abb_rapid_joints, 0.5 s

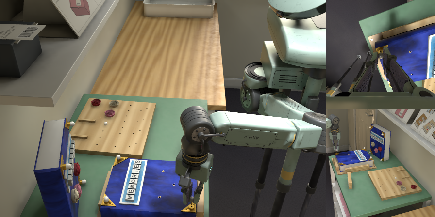R joints -112 106 74 92 73 104 -58, 458 454 128, 0 0 -100, 95 -30 0, 11. Torso joints 600. Base. Camera 473 1080 867, 8 -81 -58, -100 -10 -1
MoveAbsJ [-111.5,105.7,74.5,92.4,73.3,104.1,-57.7], vmax, fine, tool0;
g_MoveTo 11.3;
Set_torso [600.2];
Set_base [0.0,0.0,0.0];

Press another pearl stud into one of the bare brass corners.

MoveAbsJ [-111.8,105.3,74.7,93.3,73.6,103.7,-58.0], vmax, fine, tool0;
g_MoveTo 0.4;
Set_base [0.0,0.1,0.0];
